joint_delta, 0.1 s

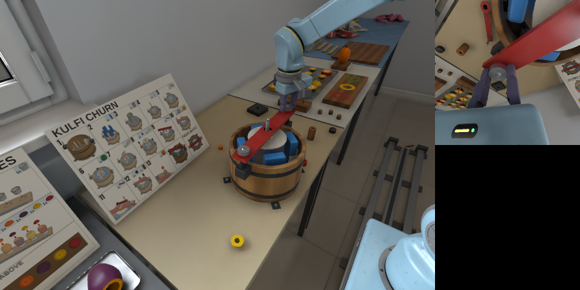R joints 45 26 25 103 -30 63 -8, 494 -216 199, 0 0 -100, 39 92 0, 28. Torso joints 472. Base. Camera 243 393 564, 52 -59 -62, -78 -62 -6

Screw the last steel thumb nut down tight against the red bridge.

R463501448488525502745492 T499 B500500500
